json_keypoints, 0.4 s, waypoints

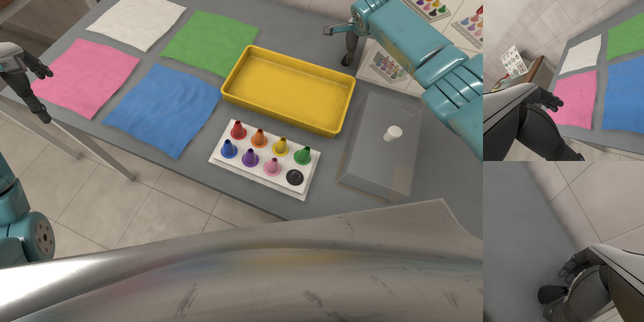R 651 -423 38, -8 -19 -98, 92 -40 0, 49, tips 15 15 124, 21 79 125, 5 79 125. L 481 330 183, 0 0 -100, -98 -19 0, 96, tips 15 12 123, 21 -106 124, 4 -106 125. Base. Head -9 66. Camera 118 -9 547, 40 -6 -91, -15 -99 0
{"right": {"points": [661.3, -400.0, 155.2, 619.4, -408.6, 37.8, 683.0, -436.6, 37.7], "thumb": [15.2, 14.9, 124.2], "index": [21.5, 79.2, 125.4], "middle": [4.5, 79.4, 125.0]}, "left": {"points": [481.5, 330.1, 302.5, 424.5, 319.1, 182.5, 538.5, 340.7, 182.5], "thumb": [15.2, 12.0, 123.1], "index": [21.2, -105.7, 124.2], "middle": [4.1, -106.2, 125.3]}, "base": [0.0, 0.0, 0.000], "head": [-0.150, 1.149]}

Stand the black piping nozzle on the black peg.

{"right": {"points": [660.2, -399.7, 135.9, 618.4, -408.4, 18.5, 682.0, -436.4, 18.5], "thumb": [14.9, 15.0, 124.2], "index": [21.4, 79.4, 125.5], "middle": [4.6, 79.5, 125.0]}, "left": {"points": [481.3, 330.2, 302.5, 424.3, 319.2, 182.5, 538.3, 340.8, 182.4]}, "head": [-0.151, 1.149]}
